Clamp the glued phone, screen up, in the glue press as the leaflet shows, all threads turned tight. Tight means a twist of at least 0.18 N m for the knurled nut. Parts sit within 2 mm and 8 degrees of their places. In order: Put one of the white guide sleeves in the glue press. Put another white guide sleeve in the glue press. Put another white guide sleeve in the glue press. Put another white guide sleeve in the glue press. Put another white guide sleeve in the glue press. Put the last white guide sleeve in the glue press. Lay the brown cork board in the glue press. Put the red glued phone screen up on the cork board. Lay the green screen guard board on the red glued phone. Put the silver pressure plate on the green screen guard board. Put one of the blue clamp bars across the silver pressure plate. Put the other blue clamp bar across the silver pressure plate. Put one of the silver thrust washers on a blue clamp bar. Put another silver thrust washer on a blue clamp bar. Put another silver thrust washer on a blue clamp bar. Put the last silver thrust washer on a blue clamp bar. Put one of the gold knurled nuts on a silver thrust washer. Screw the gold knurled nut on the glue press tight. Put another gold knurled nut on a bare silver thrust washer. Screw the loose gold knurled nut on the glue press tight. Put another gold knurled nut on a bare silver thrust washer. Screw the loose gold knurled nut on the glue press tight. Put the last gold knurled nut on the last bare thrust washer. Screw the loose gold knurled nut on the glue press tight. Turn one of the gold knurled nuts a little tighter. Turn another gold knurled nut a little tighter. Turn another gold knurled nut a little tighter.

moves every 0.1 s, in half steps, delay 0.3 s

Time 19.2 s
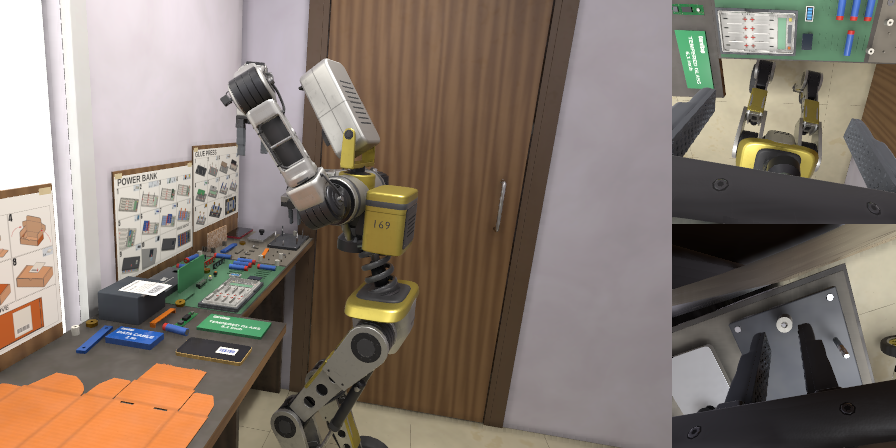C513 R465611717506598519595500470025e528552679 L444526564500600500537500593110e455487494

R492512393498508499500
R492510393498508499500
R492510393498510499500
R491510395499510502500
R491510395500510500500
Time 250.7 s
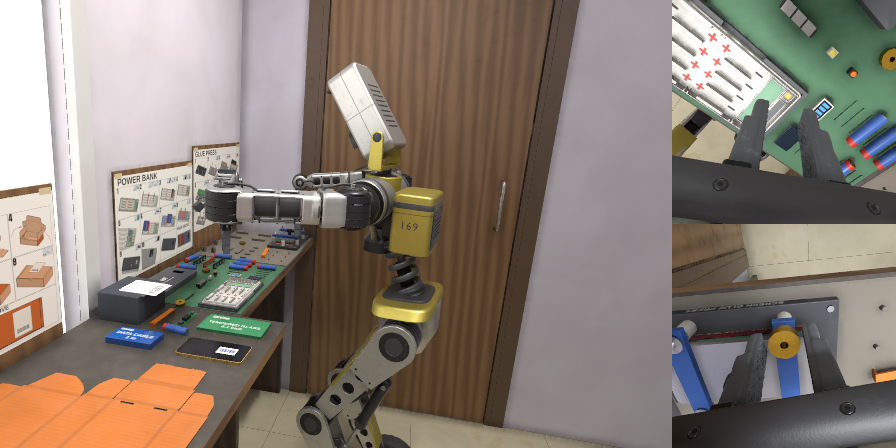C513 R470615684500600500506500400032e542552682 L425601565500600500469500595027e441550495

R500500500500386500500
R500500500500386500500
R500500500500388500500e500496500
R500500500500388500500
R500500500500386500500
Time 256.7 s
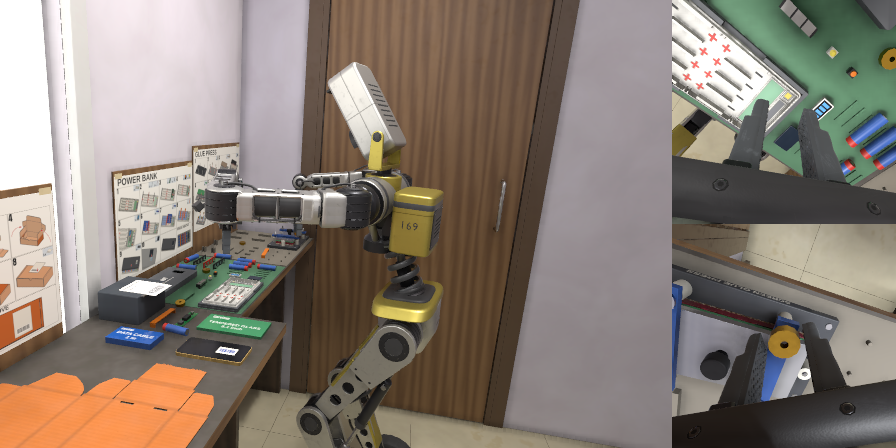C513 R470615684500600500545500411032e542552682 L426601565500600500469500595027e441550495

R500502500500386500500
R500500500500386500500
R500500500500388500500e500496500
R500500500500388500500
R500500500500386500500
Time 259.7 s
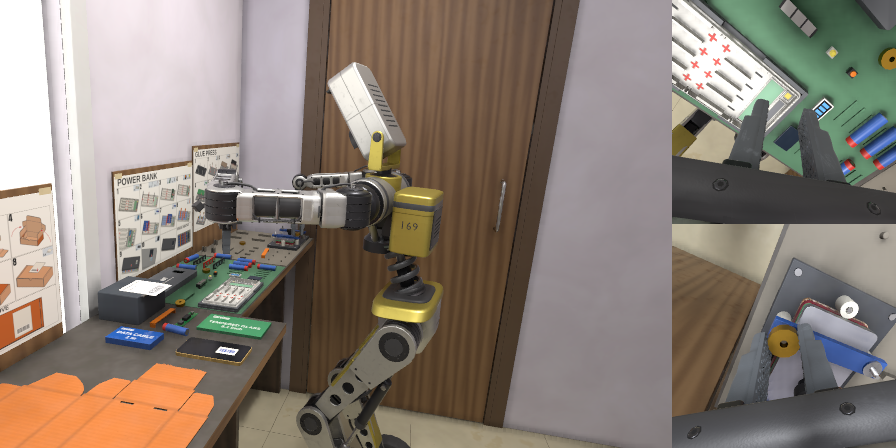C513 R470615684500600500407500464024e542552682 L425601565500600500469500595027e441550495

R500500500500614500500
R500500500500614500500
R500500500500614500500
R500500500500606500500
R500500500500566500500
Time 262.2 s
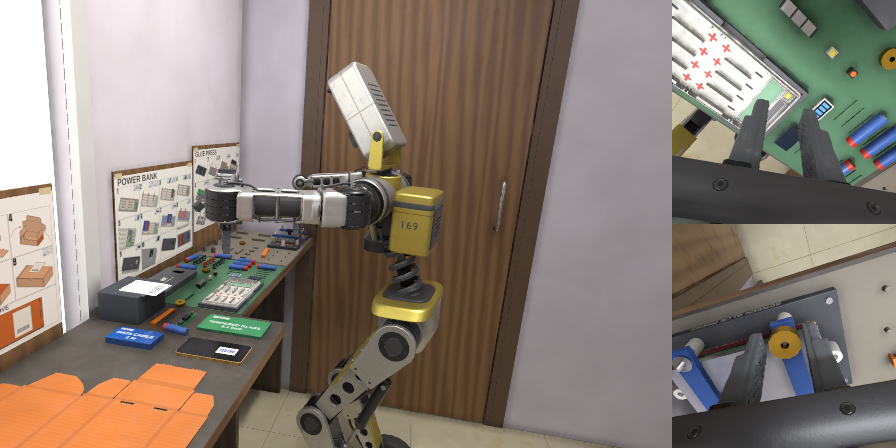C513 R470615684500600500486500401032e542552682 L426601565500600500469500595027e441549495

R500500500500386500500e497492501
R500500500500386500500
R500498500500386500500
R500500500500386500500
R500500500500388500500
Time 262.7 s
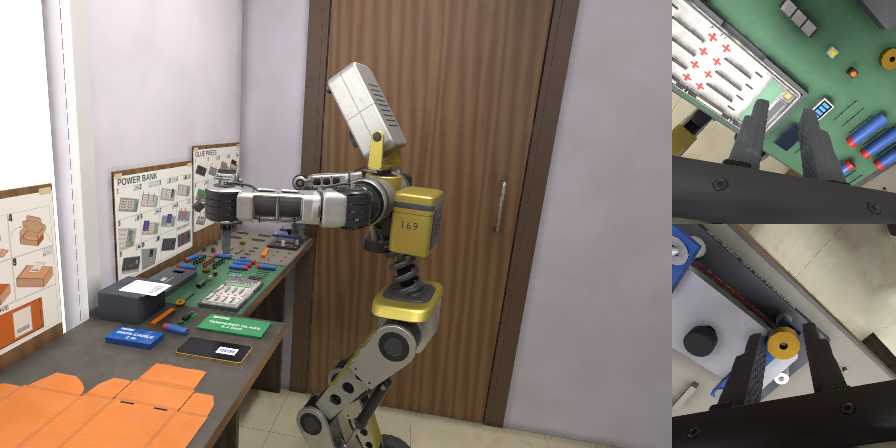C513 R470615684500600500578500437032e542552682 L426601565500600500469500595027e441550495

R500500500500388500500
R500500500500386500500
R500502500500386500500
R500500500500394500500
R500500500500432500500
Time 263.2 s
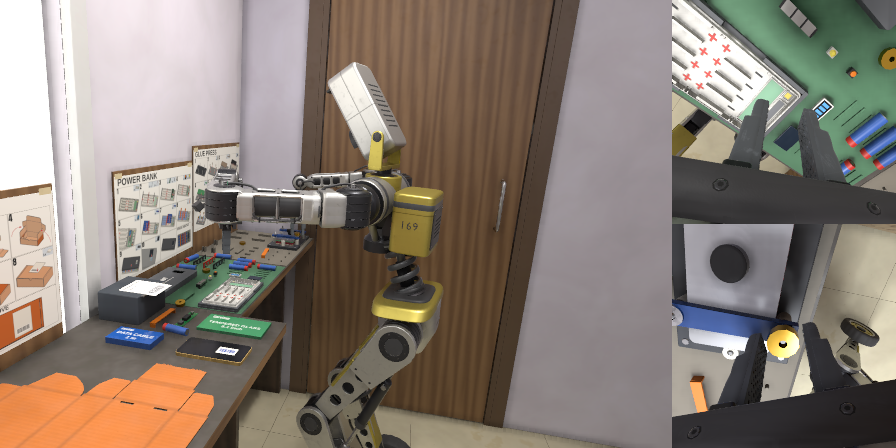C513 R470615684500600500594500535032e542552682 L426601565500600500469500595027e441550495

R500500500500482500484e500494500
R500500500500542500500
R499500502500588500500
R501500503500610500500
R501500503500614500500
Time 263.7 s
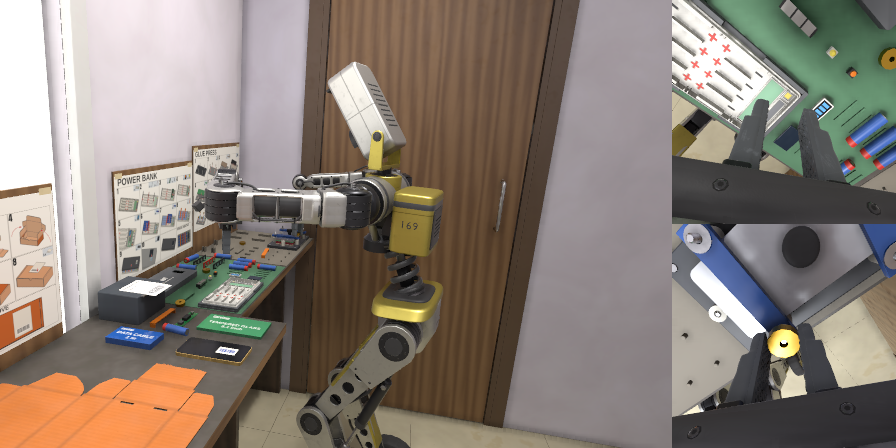C513 R470615684500600500561501579025e542552682 L425601565500600500469500595027e441549495

R501500503501614498500
R501500503501614498500e500494500
R501500503500614500500
R502500501500614500500
R502500501500614500500
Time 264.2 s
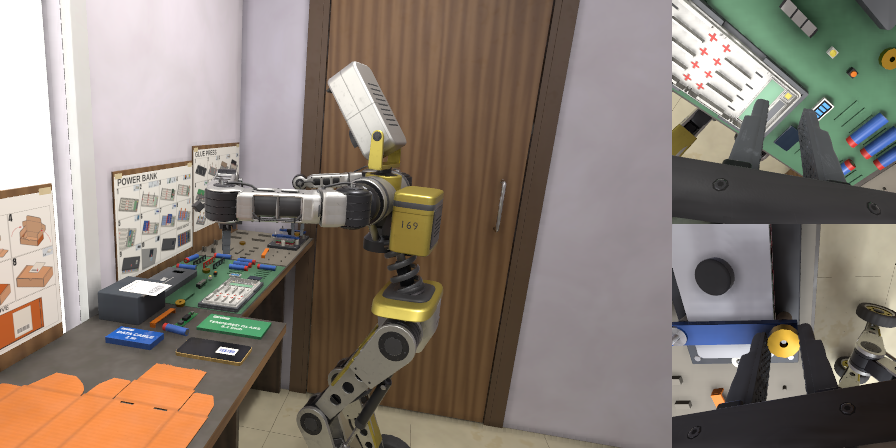C513 R470616684500600500600500493025e542553682 L426601565500600500469500595027e441549495

R502500501500614500500
R502500501500614500500
R502500501500614500500e497494501
R502500501500614500500
R502500501498614499500
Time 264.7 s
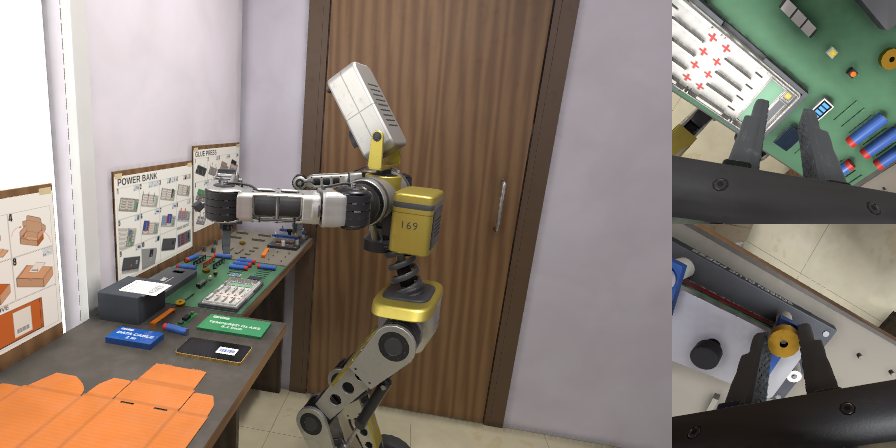C513 R470616684499600500544500410025e542553682 L425601565500600500469500595027e441549495

R502500501498614499500
R503500499500614500500
R503500499500614500500
R503500499500614500500
R503500499498612499500
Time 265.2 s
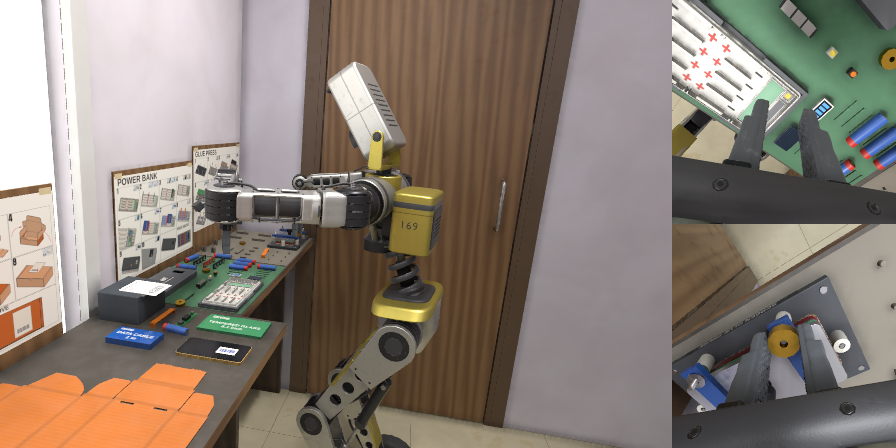C513 R470616684500600500445500417025e542552682 L425601565500600500469500595027e441549495

R503500499498612499500e500496500
R501500498500614500500
R501500498500614500500
R500500500500614500500
R500500500500614500500
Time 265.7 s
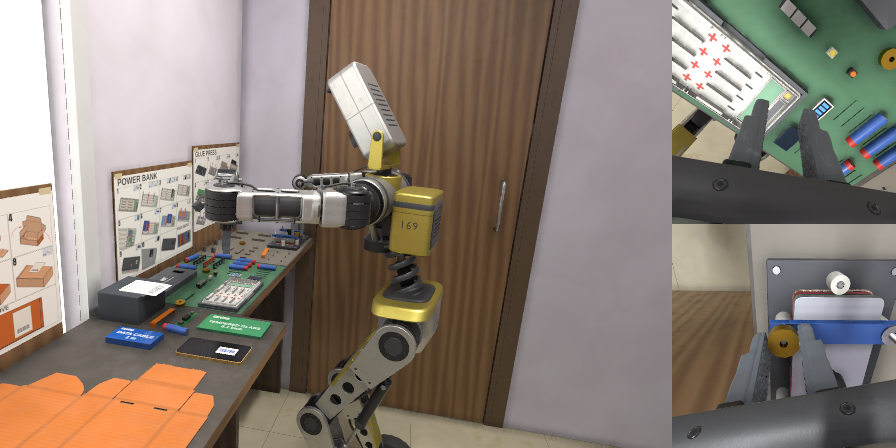C513 R470616684500600500400500505025e542553682 L425601565500600500469500595027e441549495

R500500500500614500500e500498500
R500500500499606502500
R500500500499568502500
hold
hold
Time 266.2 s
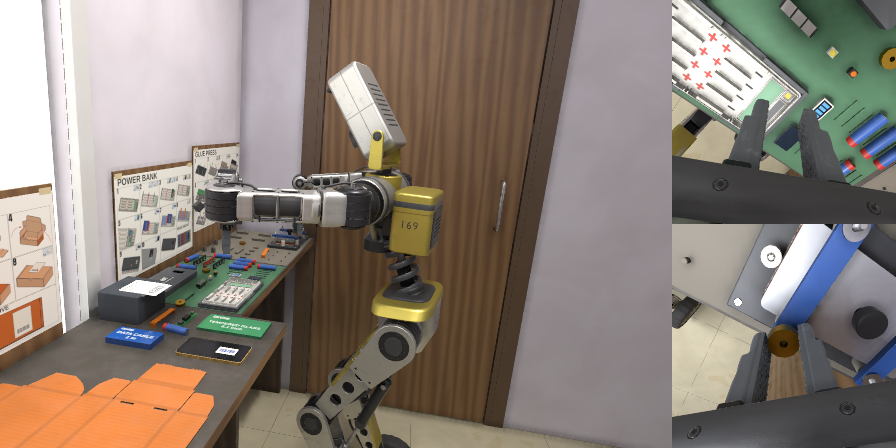C513 R470616684500600500453500588025e542553682 L426601565500600500469500595027e441549495

hold
R500500500500456500510
R500500500500414500507
R500500500500396500500
R500500500500394500500e497492501
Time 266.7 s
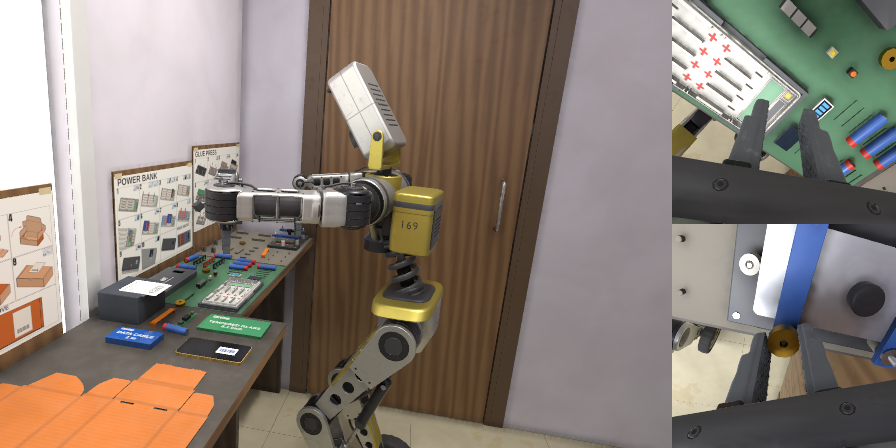C513 R470616684500600500469500595025e542553682 L426601565500600500469500595027e441549495

R500500500500392500500
R500498500500392500500
R500500500500394500500
R500500500500394500500
R500500500502394501500
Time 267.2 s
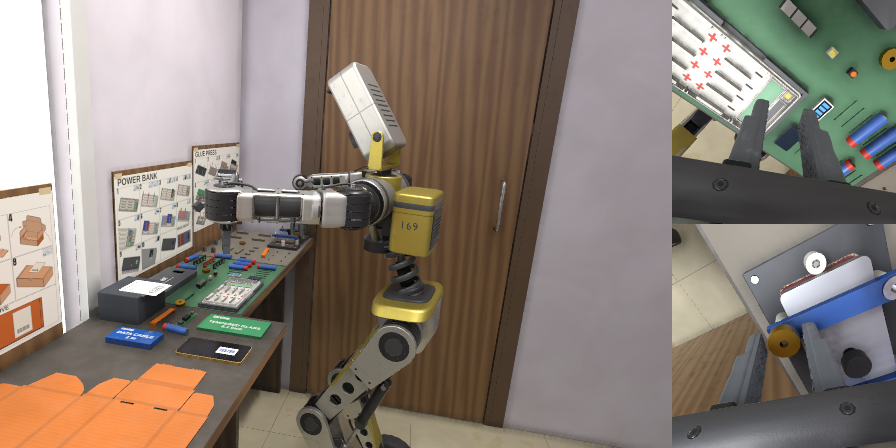C513 R470616684500600500404500529032e542552682 L425601565500600500469500595027e441550495

R500500500502394501500
R500500500500394500500
R500500500500392500500
R500500500500392500500e500496500
R500500500500394500500
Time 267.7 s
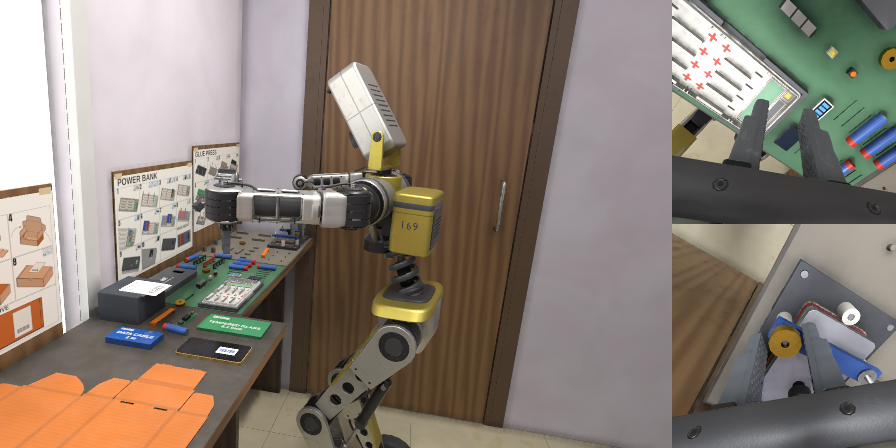C513 R470616684500600500422500438032e542553682 L426601565500600500469500595027e441550495

R500500500500394500500
R500500500500394500500
R500500500500394500500
R500500500500394500500
R500500500500392500500e497494501
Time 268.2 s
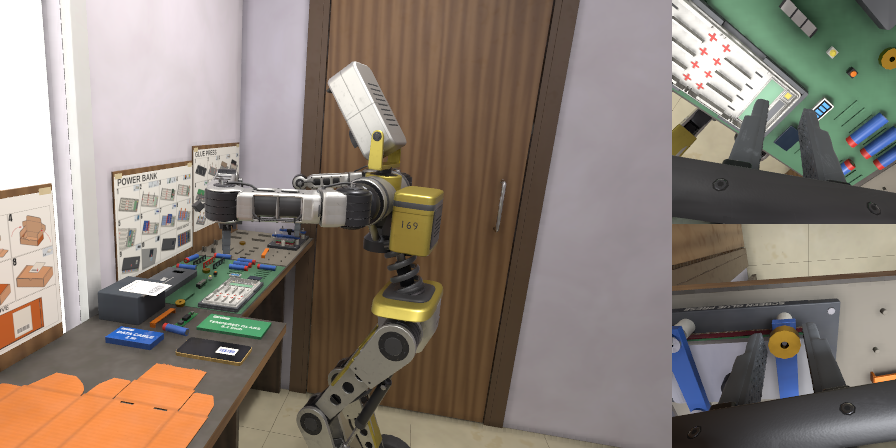C513 R470616684500600500508500400032e542553682 L426601565500600500469500595027e441549495

R500500500500392500500
R500500500500394500500
R500500500500394500500
R500500500500394500500
R500500500500400500500
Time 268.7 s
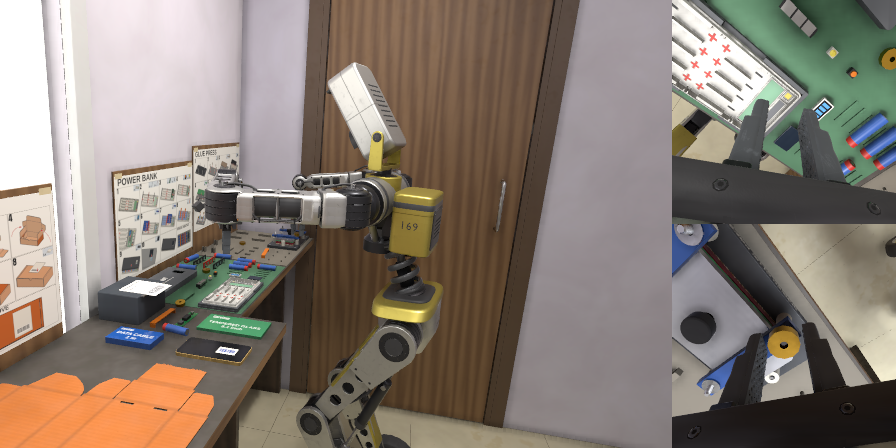C513 R470616684500600500587500451032e542552682 L425601565500600500469500595027e441550495

R500500500500436500500
R500500500500484500484
R500500500500540500500
R502500501500584500500e497494501
R502500501500602500500
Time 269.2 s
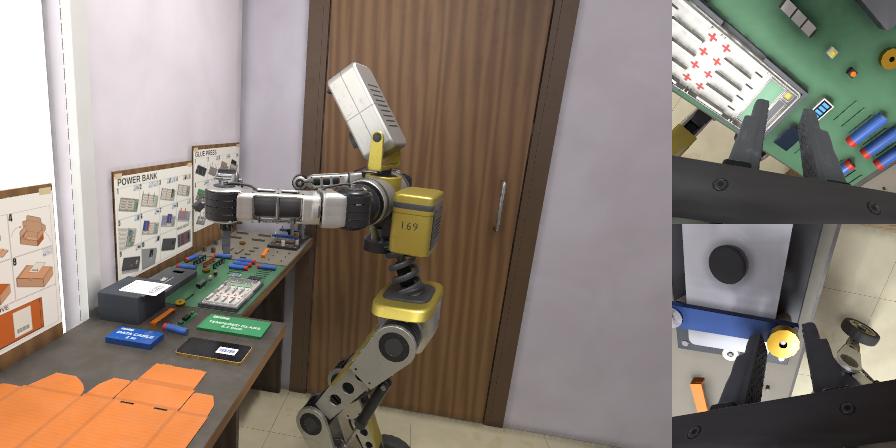C513 R470616684500600500597500525027e542553682 L426601565500600500469500595027e441550495

R502500501500606500500
R502500501500608500500
R502500501500608500500
R502500501500606500500
R502500501500606500500
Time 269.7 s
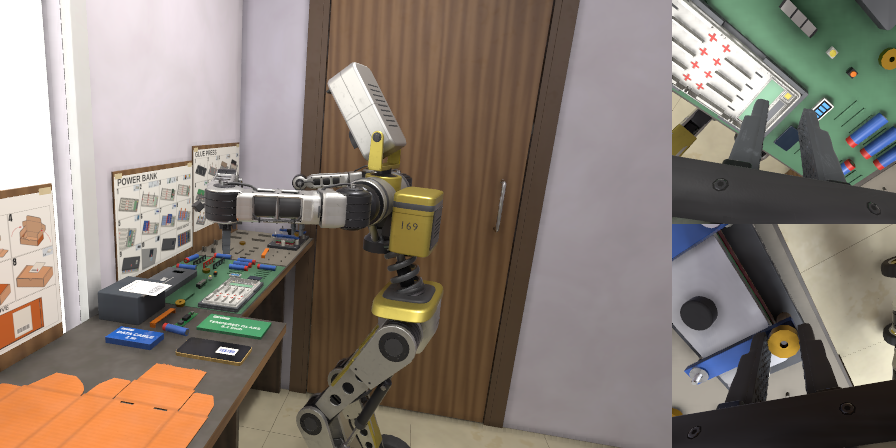C513 R470616684500600500586500449025e542552682 L425601565500600500469500595027e441550495

R502500501500608500500e497494501
R502500501500608500500
R502500501500606500500
R502500501500606500500
R502500501500606500500
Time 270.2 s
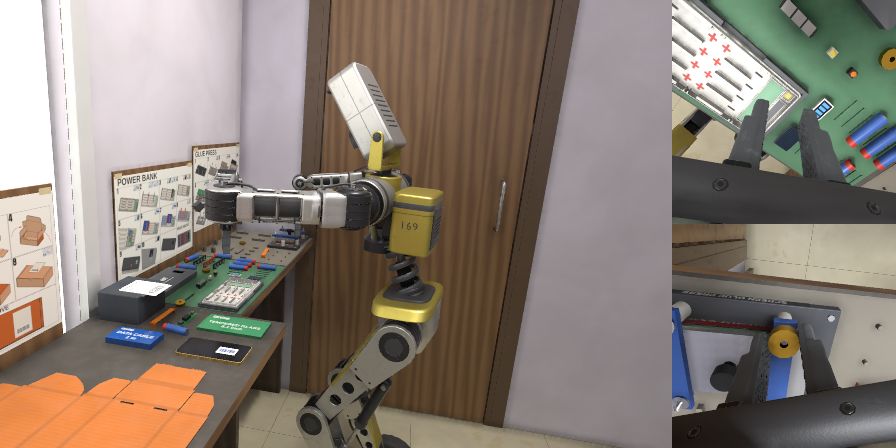C513 R470616684500600500506500400025e542552682 L425601565500600500469500595027e441550495

R502500501500608500500
R502500501500608500500
R502500501500606500500
R502500501500606500500e497494501
R502500501499608502500
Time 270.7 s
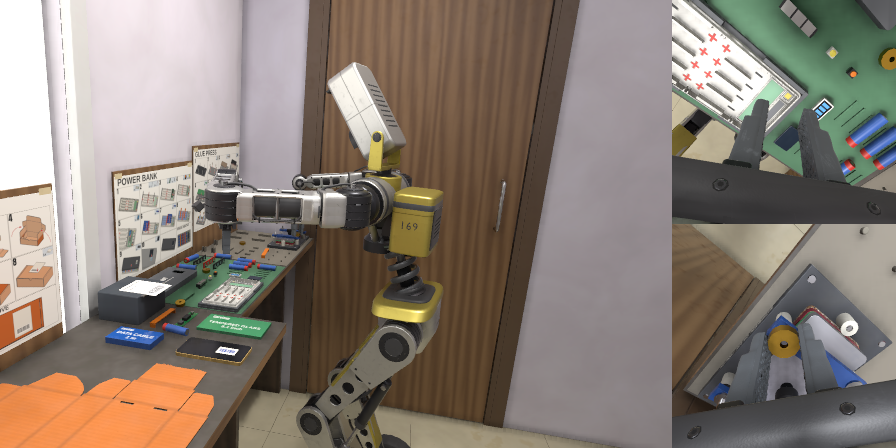C513 R470616684500600500421500439025e542553682 L425601565500600500469500595027e441550495

R502500501499608502500
R502500501500606500500
R502500501500606500500
R502500501500606500500
R502500501500608500500
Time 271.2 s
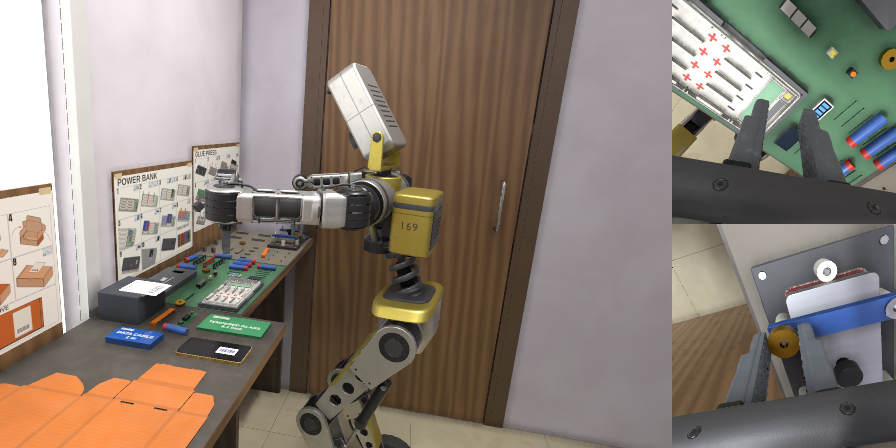C513 R470616684500600500405500531025e542552682 L425601565500600500469500595027e441550495

R502500501500600500500
R502500501500564500500e500496500
hold
hold
hold
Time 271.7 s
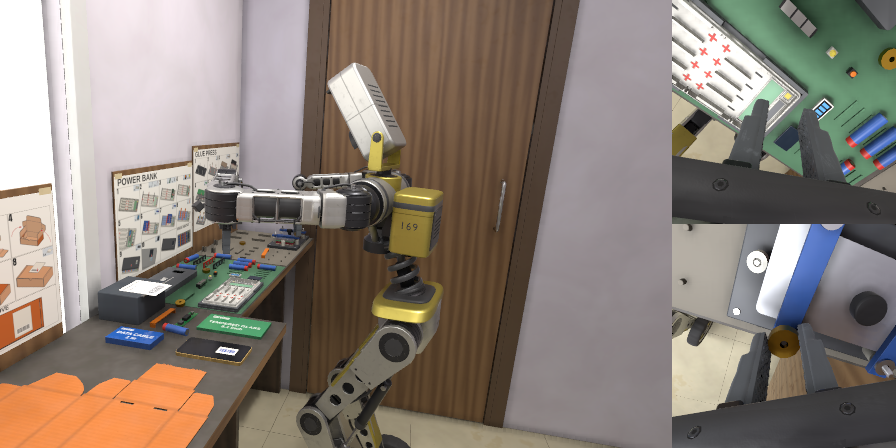C513 R470616684500600500467500595025e542553682 L425601565500600500469500595027e441550495

R502500501500500500510
R502500501500500500509
hold
hold
R498498499
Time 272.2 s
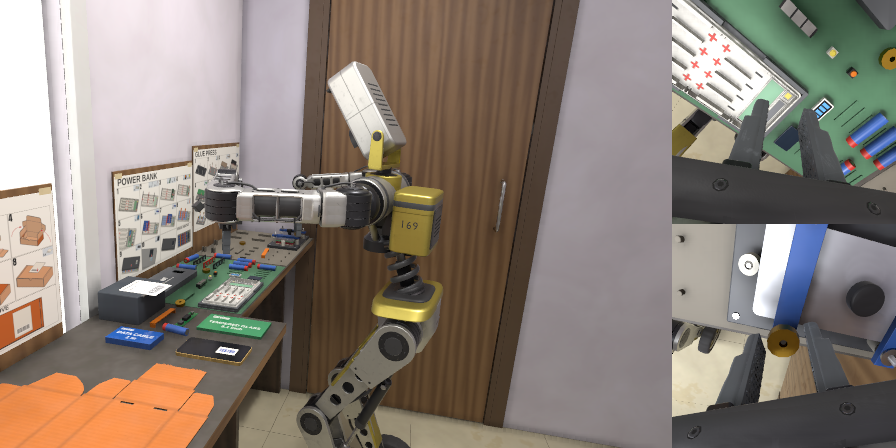C513 R470616684500600500472500596034e542553682 L426601565500600500469500595027e441549495

R500490500
R503478499
R516464501
R533456501
R562464501
R585476502
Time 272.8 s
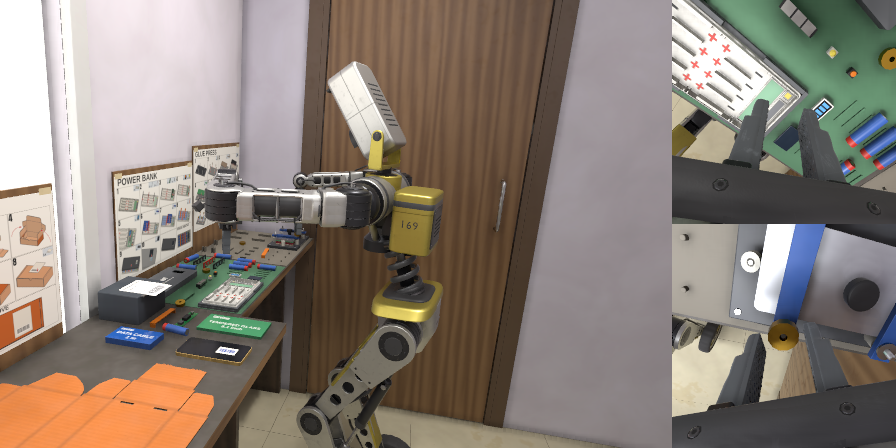C513 R471613684500600500472500596034e542552682 L425601565500600500469500595027e441549495

R597484502
R597486502
R595486501
R594486503
R587486503
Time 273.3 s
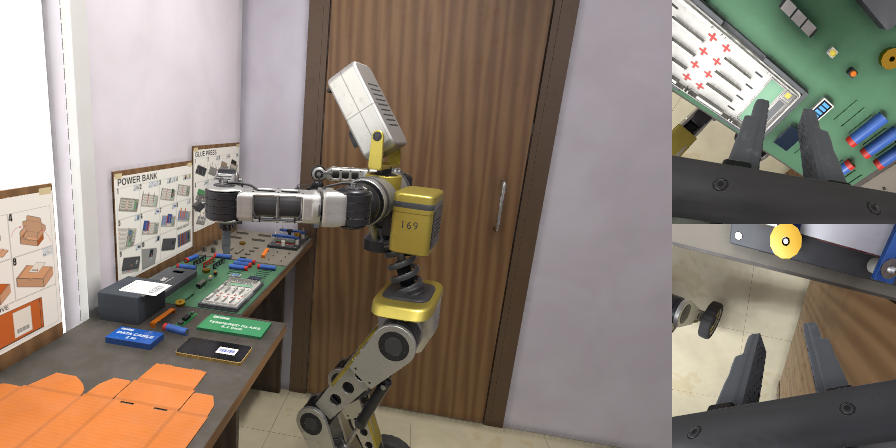C513 R490605684499600500472499596034e560550684 L426601565500600500469500595027e441549495

R574488501
R552492501
R533496501
R516498501
hold
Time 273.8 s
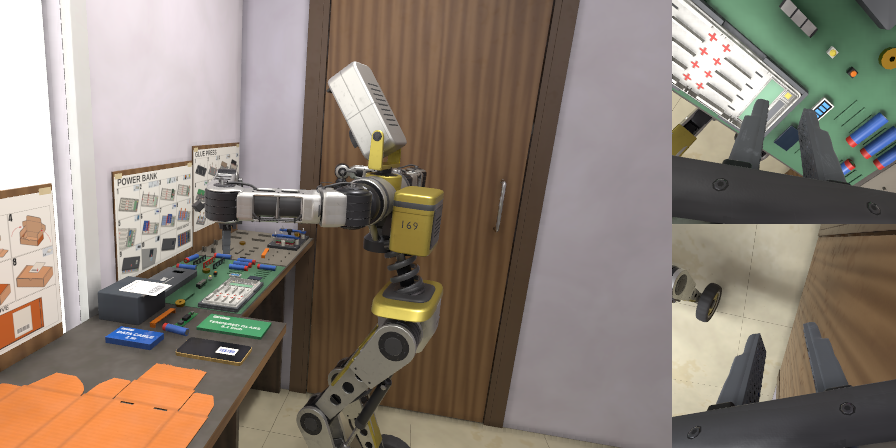C513 R512601685499600500472499596034e583549679 L426601565500600500469500595027e441549495

hold
hold
B504500501
B516500502
B533500503
B546500504
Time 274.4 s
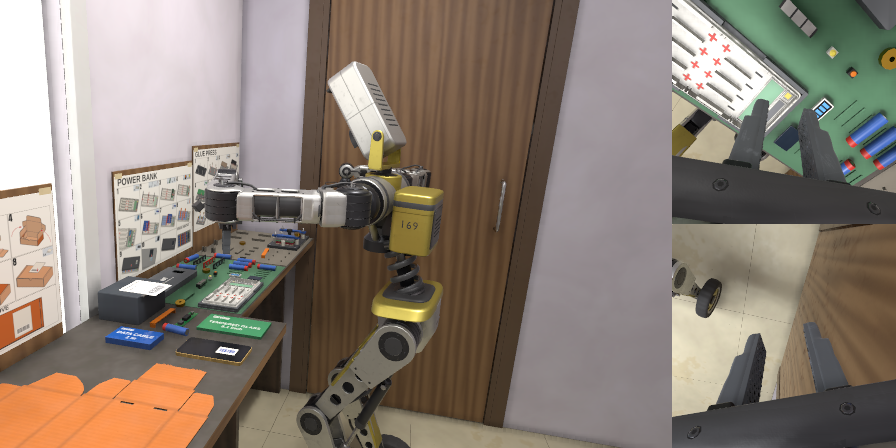C513 R515601685499600500472500596034e588549677 L425601565500600500469500595027e441549495

B551500505
B547500505
B536500504
B520500502
B505500504
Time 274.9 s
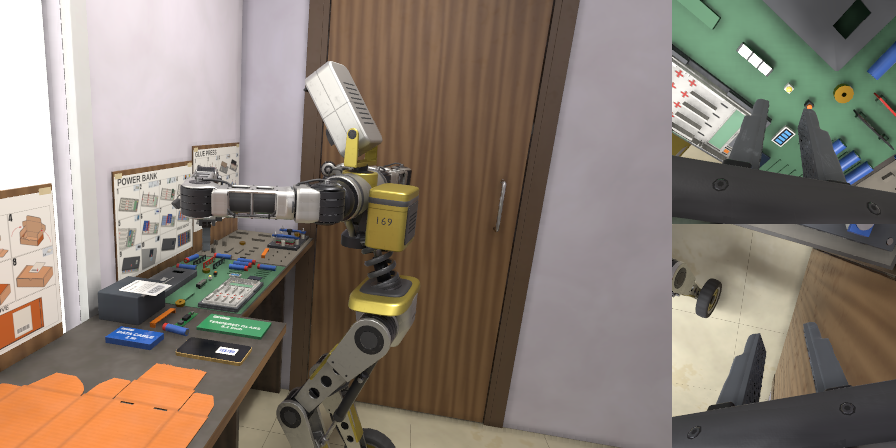C513 R495601692500600500470500596034e570549684 L407601571500600500468500595027e426549500

B498500512
B498500523
R497500498 B499500536
L498502499 B500500547
R498500499 L499500497 B500500557
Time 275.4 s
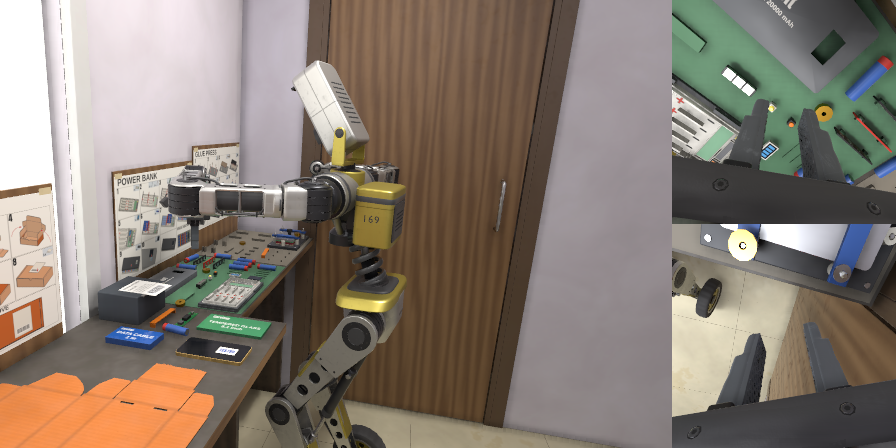C513 R485601694499600500468500595034e558549689 L400601571500600500465500594027e417549502

L499500497 B501500564
R498500499 B501500571
B500500576
B500500579
R500500500 B500500579
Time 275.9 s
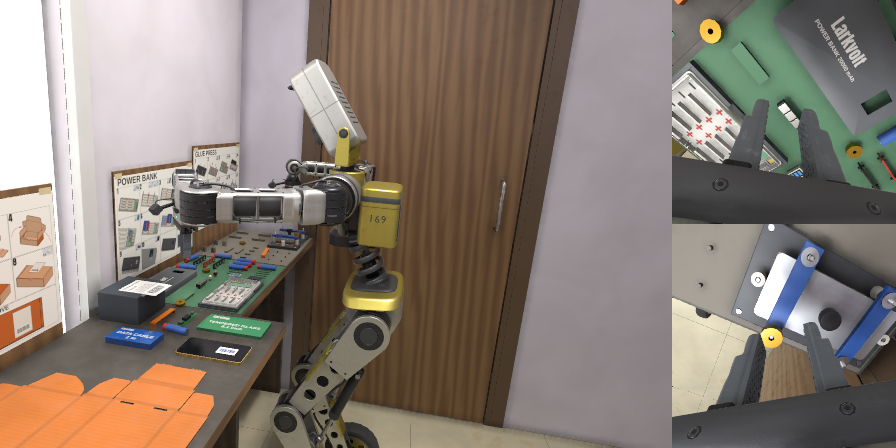C513 R459601684500600500450500586034e534549693 L401601546500600500447500585027e431549484

L500500500 B500500578
B500500576
B500500571
B500500564
B500500555
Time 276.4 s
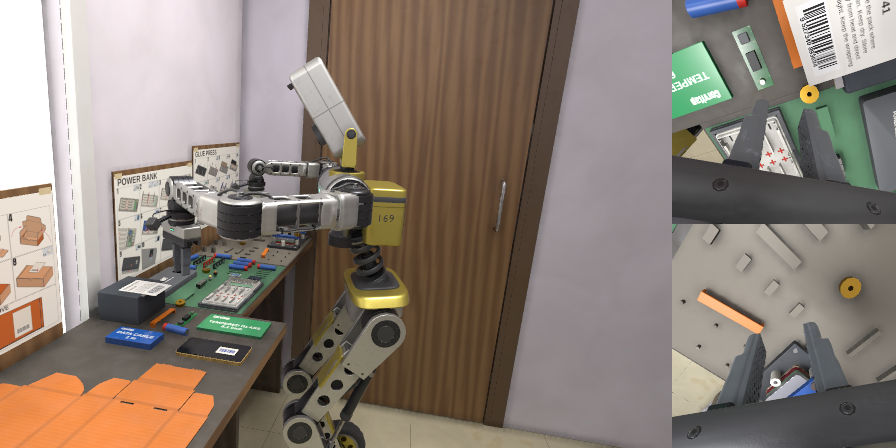C513 R427601661500600500427500568034e497549691 L411601512500600500425500566027e457549461

B500500546
B500500536
R502500501 L499500502 B500500524
R501500503 B500500511
R502500504 L498500503
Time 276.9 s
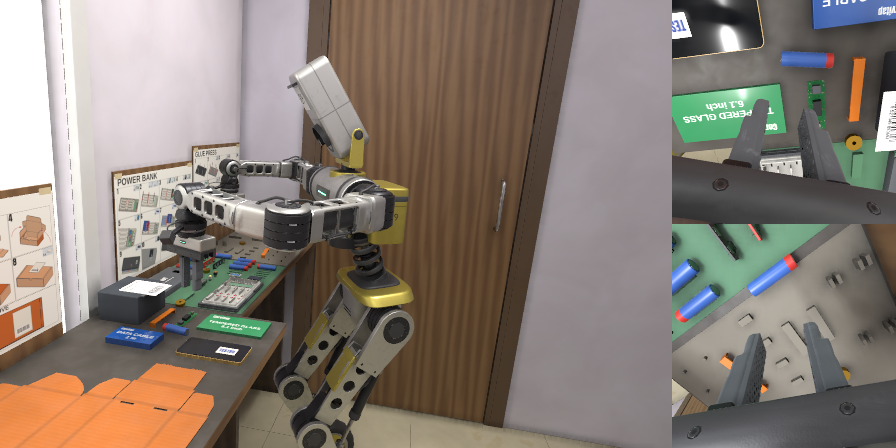C513 R409601638500600500414500551034e468549682 L424601489500600500413500549027e482549449

R501500503
hold
hold
R499502490500494500500
R501502481500488500500
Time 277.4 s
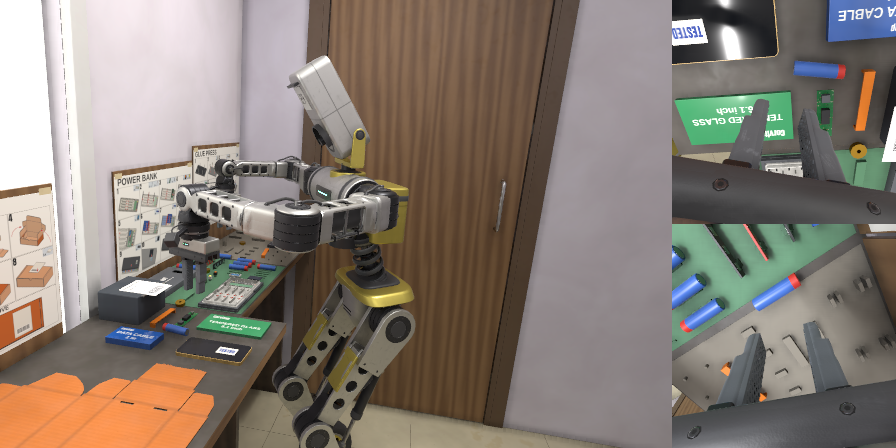C513 R407601635500600500413500549034e464549680 L426601487500600500412500547027e486549447

R500504468500480500500
R497506457500474500500
R498508446500468500500
R498508441500462500500
R500508440500462500500
R498508438500462500500
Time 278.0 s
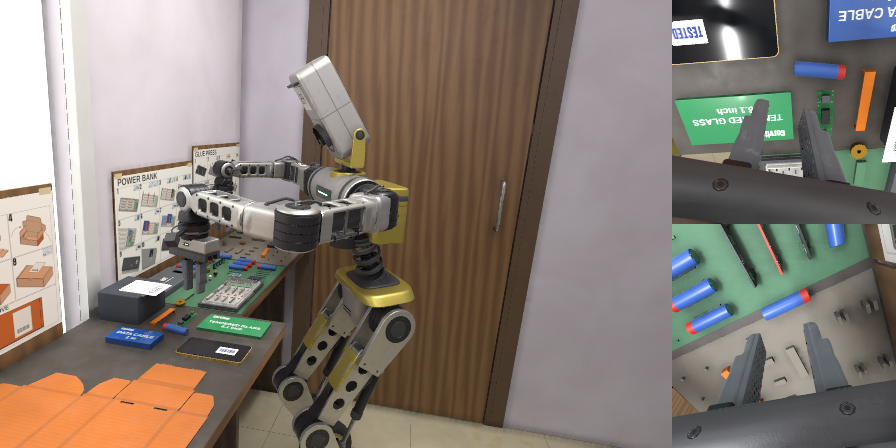C513 R407602629500600500407500537034e460549678 L426601487500600500412500547027e486549447

R498508438500462500500
R498508438500462500500
R500508440500462500500
R500508440500462500500
R498508438500462500500
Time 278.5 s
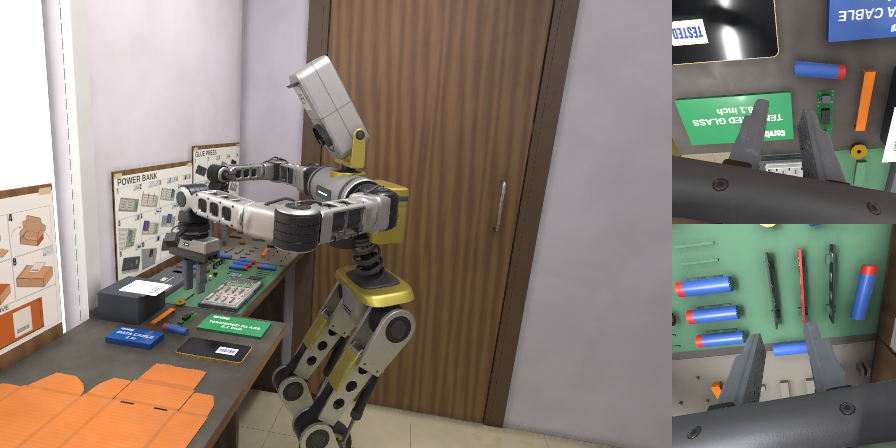C513 R406604613500600500400500502034e448550672 L426601487500600500412500547027e486549447

R498508438497462501500e460498463
R498508438497462501500
R500506440500462500500
R500508440500462500500
R498508438500462500500
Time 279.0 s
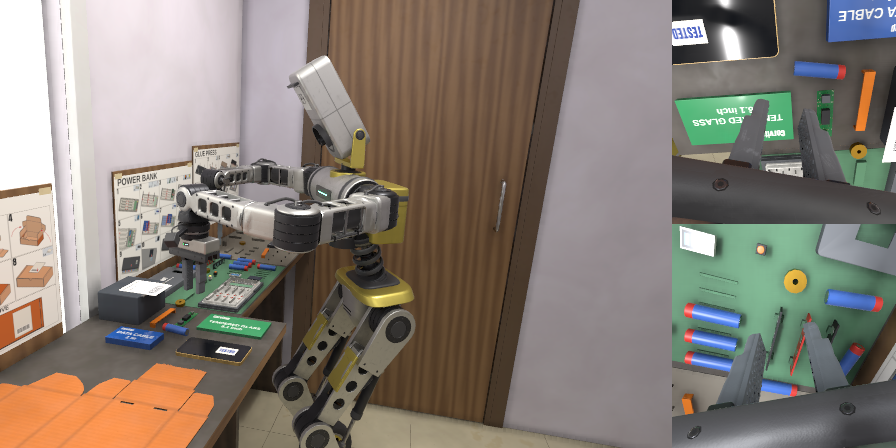C513 R406606597500600500405500467034e436551662 L426601487500600500412500547027e486549447

R498508438500462500500
R498508438500462500500
R500508440500462500500
R500508440499462502500
R497508440499462502500
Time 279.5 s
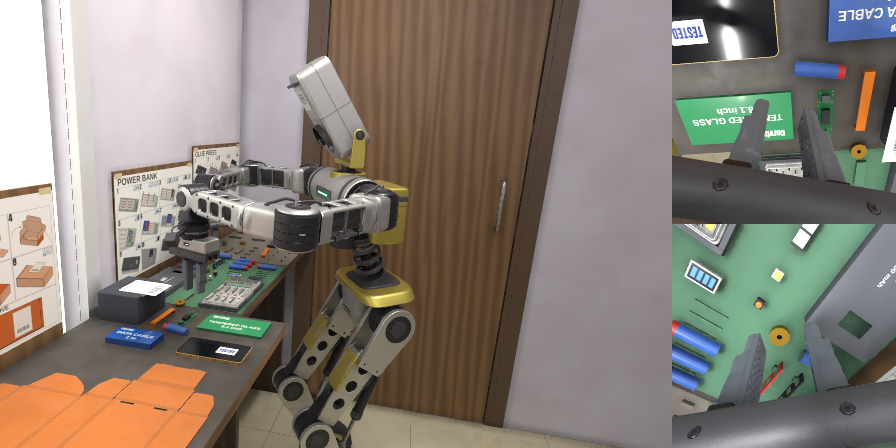C513 R406608580500600500423500437034e426552649 L426601487500600500412500547027e486549447

R497508440500462500500
R500508440500462500500
R500508440500462500500
R498508438500462500500
R498508438500462500500
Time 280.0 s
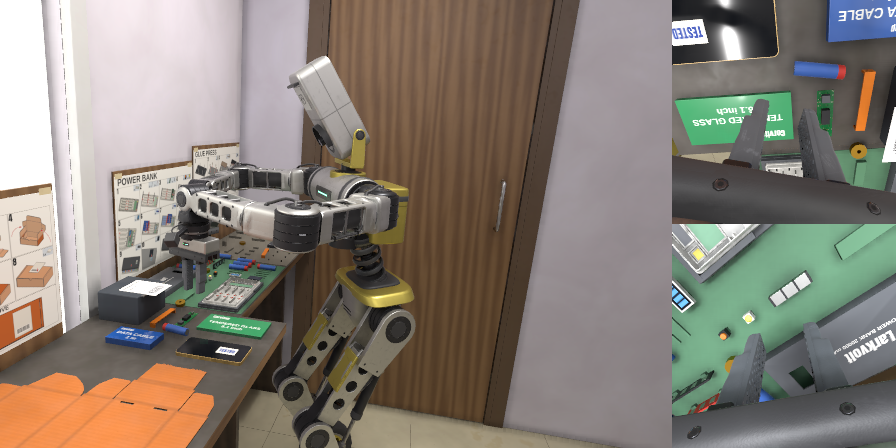C513 R405611564500600500450500414034e419554635 L426601487500600500412500547027e486549447

R498508438499462502500
R500508440497462501500
R500508440500462500500
R498508438500464500500
R498508438500462500500
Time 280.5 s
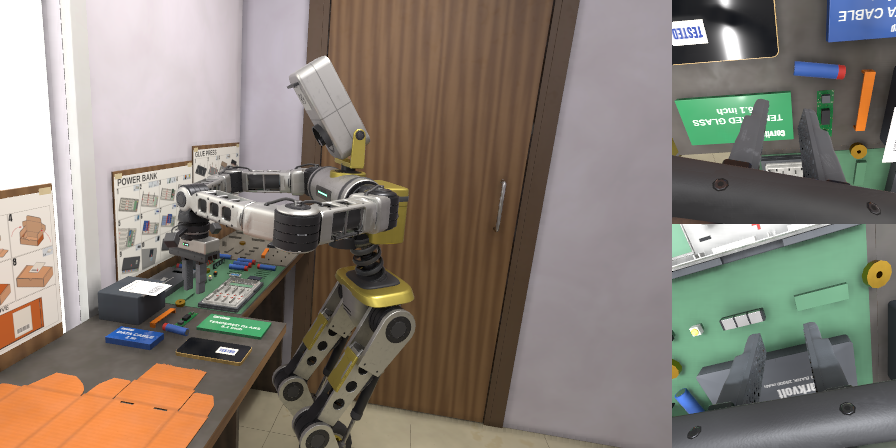C513 R405613548500600500483500401034e416555619 L426601487500600500412500547027e486549447

R498508441499462502500
R499508444499464502500
R499506451500470500500
R500508468500480500500
R499508483
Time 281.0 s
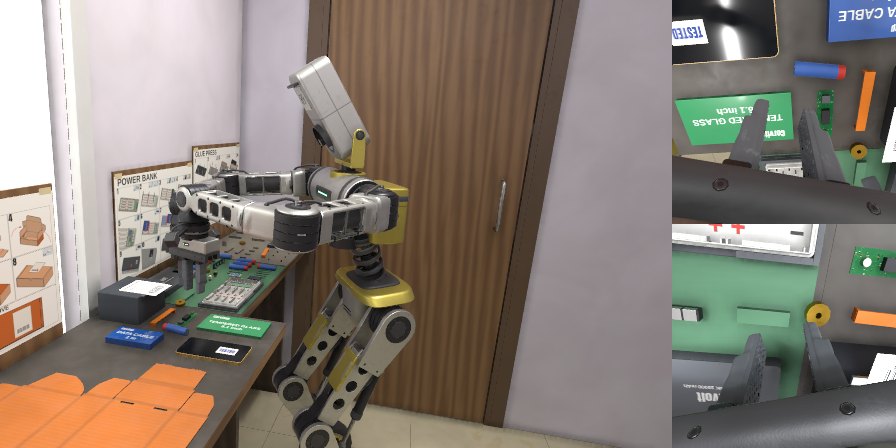C513 R405615531500600500518500402034e416556603 L426601487500600500412500547027e486549447

R499506494499498502500
hold
hold
hold
R500504500504500498500
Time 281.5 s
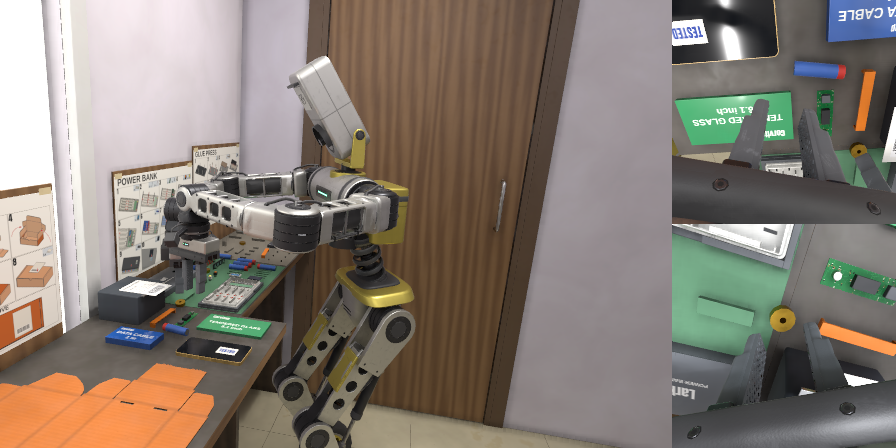C513 R405617524500600500533500406034e417557595 L426601487500600500412500547027e486549447

R499510502509500497500
R501522503514500497500
R499528504517500497500
R499532502511500498500
R500532500
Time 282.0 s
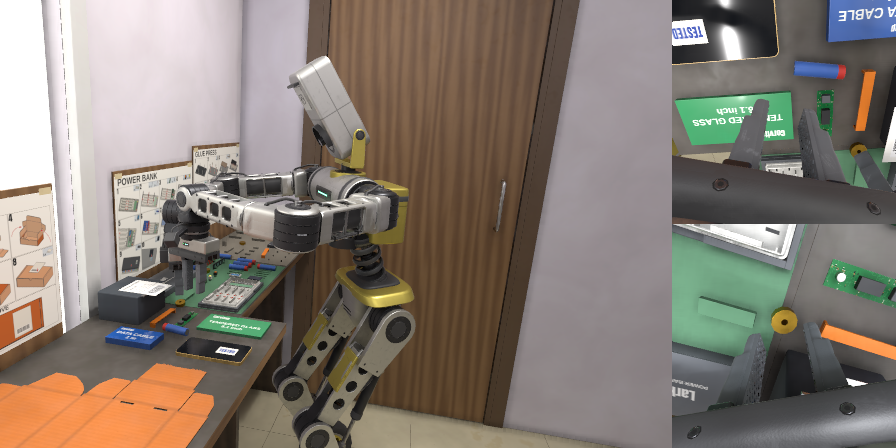C513 R404618524501600504533504406034e417557593 L426601487500600500412500547027e486549447

R500526500
R500518500500500500500
R500510500
hold
hold
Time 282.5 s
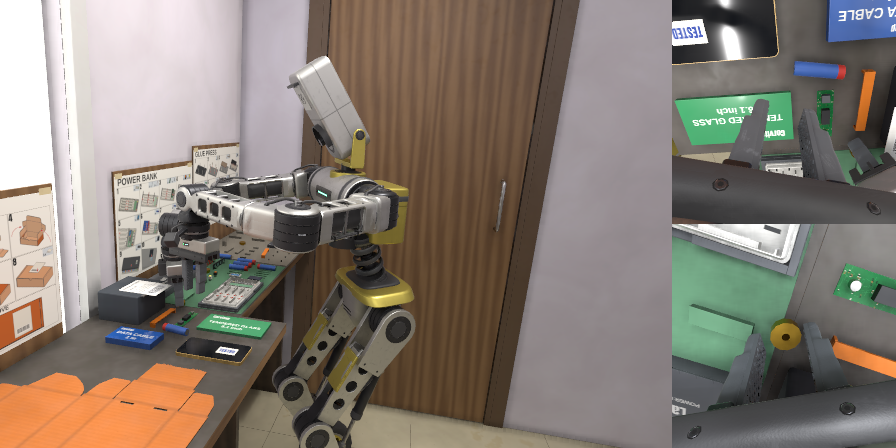C513 R404626524502599511533510406034e419561588 L426601487500600500412500547027e486549447

R500500500500500500483
hold
hold
hold
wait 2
R500496500
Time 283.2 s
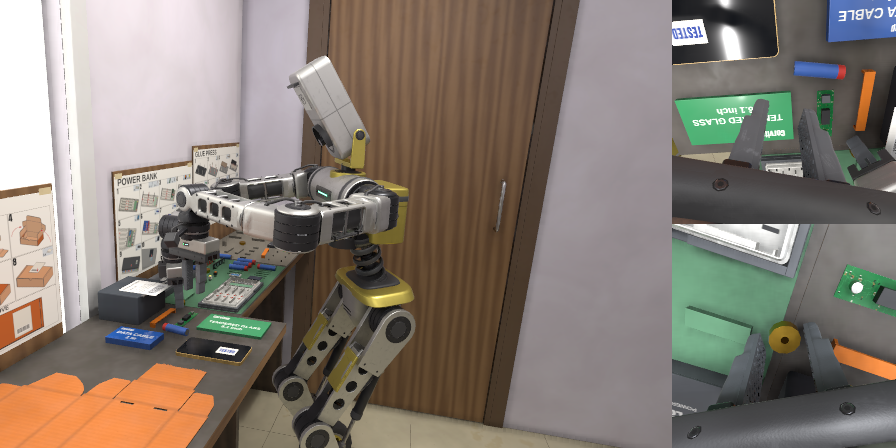C513 R404627524502599511534510406032e419561588 L426601487500600500412500547027e486549447

R500486500
R501466503500500500490
R502446508500500500490
R503434524500500500490
R508432546500500500490
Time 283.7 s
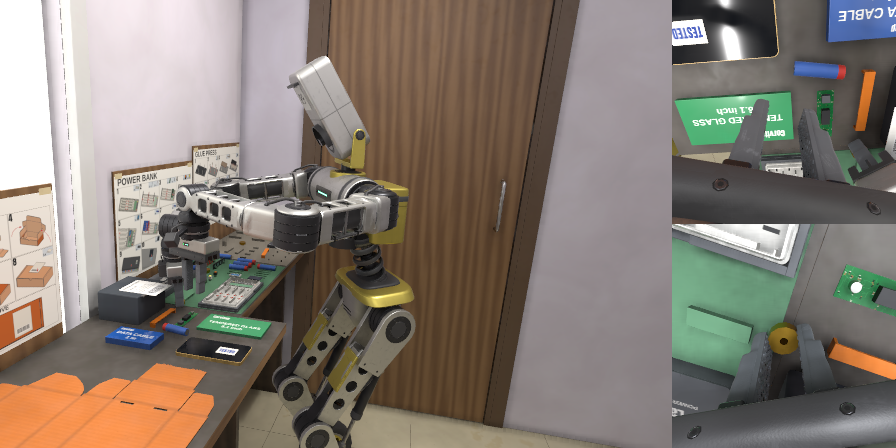C513 R404626524502599511533510406023e419561588 L426601487500600500412500547027e486549447

R511438565
R514446577e487466580
R514454577
R513460571
R511468555
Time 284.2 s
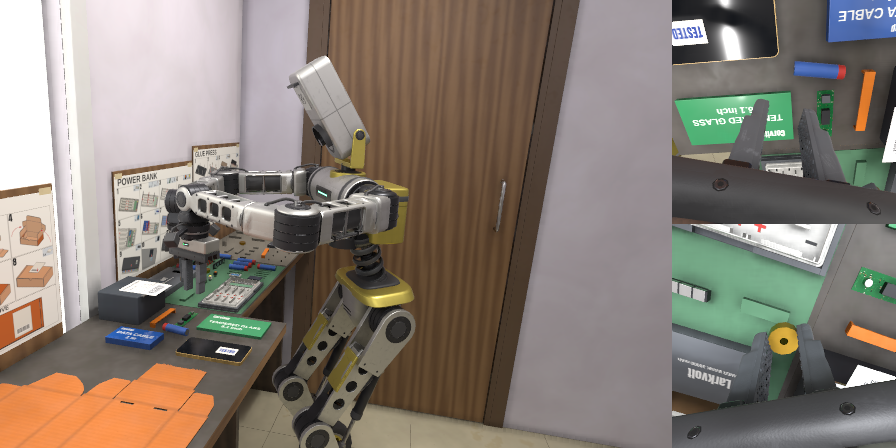C513 R406610533502599511534510406023e416553599 L426601487500600500412500547027e486549447

R509480537
R504490519
R500496507
hold
hold
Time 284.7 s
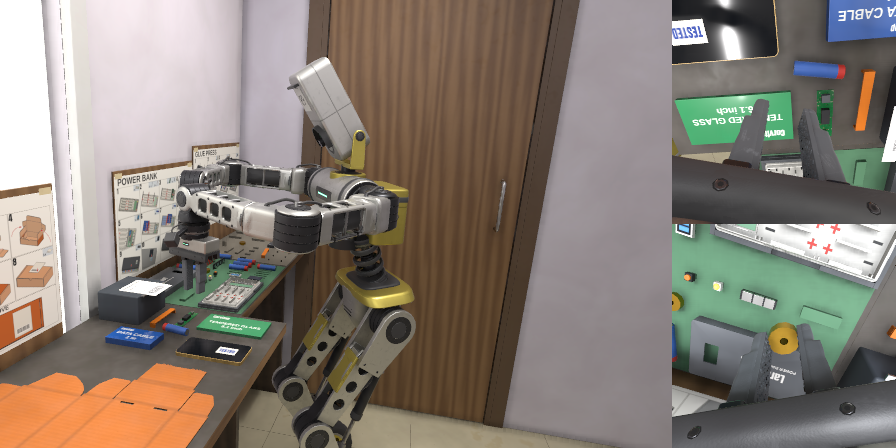C513 R409600550502599511533510406023e415547615 L426601487500600500411500547027e486550447

hold
B500500497
B500500489
B500500478
R501500503 L499500502 B500500466
B500500456
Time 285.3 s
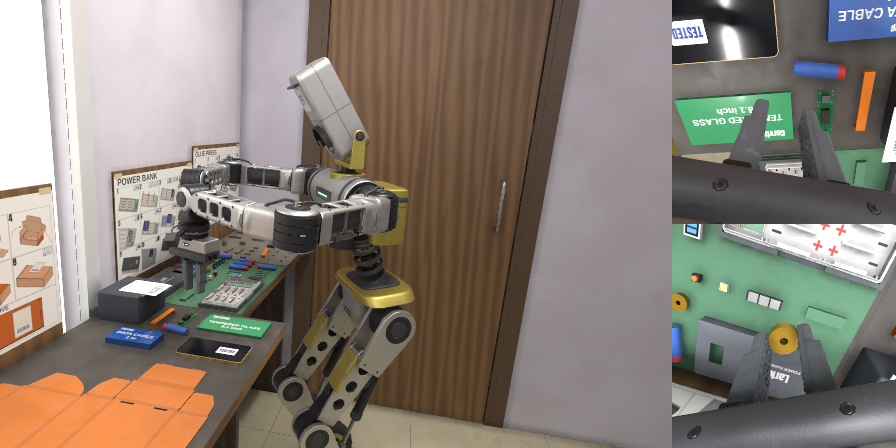C513 R409600551502599511533510406023e415547616 L426601487500600500412500547027e486550447

L499500502 B500500446
L499500502 B500500438
R499500502 B500500431
B500500425
B500500422
